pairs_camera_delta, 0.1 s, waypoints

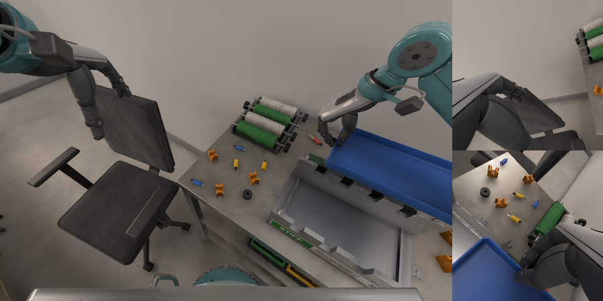R 283 -23 447, 33 74 59, -75 -17 63, 0, tips 15 40 125, 20 54 125, 4 54 125. L -210 -75 320, 0 62 78, 0 78 -62, 96, tips 15 12 123, 21 -106 124, 4 -106 125. Base. Head 0 52. Camera 1359, 0 -62 -78

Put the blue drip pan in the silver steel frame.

R: position x=-61 y=+43 z=-43 rotation rx=-0.4 ry=-0.4 rz=+1.2 thumb thumb_x=+2 thumb_y=+21 thumb_z=-9 index index_x=+0 index_y=-12 index_z=-5 middle middle_x=+1 middle_y=-7 middle_z=-3 | L: position x=+0 y=+1 z=+1 rotation rx=+0.1 ry=+0.0 rz=+0.0 | base forward=+0 left=+0 turn_left=+0.0 | head pan=-0.3 tilt=-0.1
